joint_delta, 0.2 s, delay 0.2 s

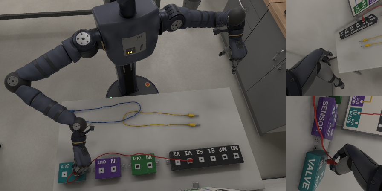R joints 73 80 -97 116 5 -54 28, 547 -469 84, 39 -74 -55, 89 46 1, 5, tips 15 32 124, 16 59 125, 7 45 64, -10 43 57, -22 42 52. L joints -1 69 40 132 78 -101 28, 378 399 249, 0 0 -100, -100 0 0, 72, tips 15 12 123, 15 -106 124, 6 -44 74, -10 -40 66, -21 -39 60. Torso joints 686. Base. Camera 699 -212 985, -39 18 -90, 39 92 1

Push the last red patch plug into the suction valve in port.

R498501499498497504503495t503518494i503482493m499500500r500500500l500500500 L500502499500500501501499t500500500i500500500m500500500r500500500l499500500 B500500500
